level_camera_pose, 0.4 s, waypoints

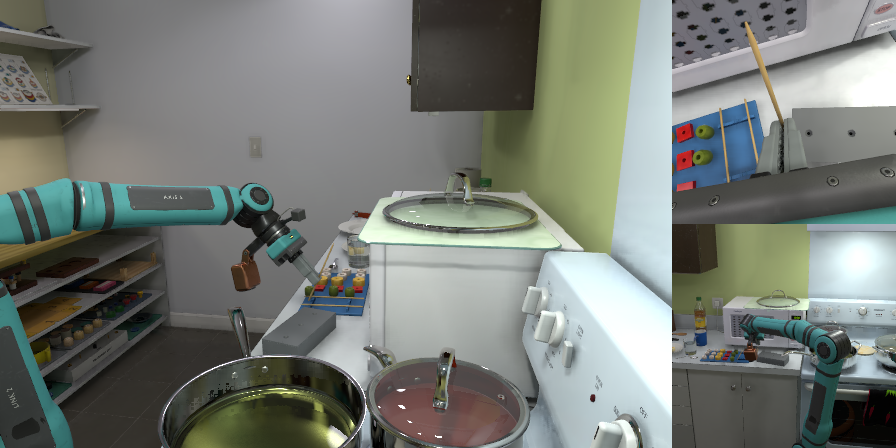R -56 378 1057, 65 74 -18, -24 -2 -97, 3. Base. Camera 491, 0 23 97, 100 2 0
R486595514565574482476498403003 B500500500

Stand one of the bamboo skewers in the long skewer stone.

R484591508583550476473499404000
